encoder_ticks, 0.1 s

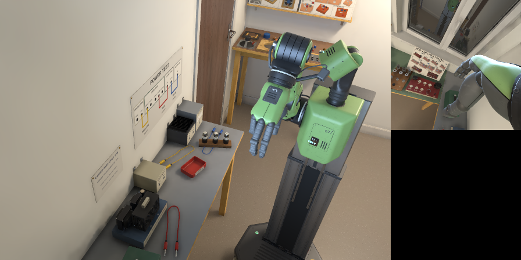R joints 124 -8 23 -111 9, 609 -68 775, -1 1 -100, 100 -1 -1, 82, tips 15 -2 124, 24 92 126, 6 97 125, -10 40 66. Torso joints 773. Base. Camera 1237 104 1300, -67 -40 -63, -54 84 4
3462,1957,2311,784,2149,82,15,-2,124,24,92,126,6,97,125,-10,40,66,773,0,0,2048

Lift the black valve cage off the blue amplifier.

3379,1998,2393,771,2135,61,15,10,124,24,81,125,6,85,125,-10,40,66,773,0,0,2048
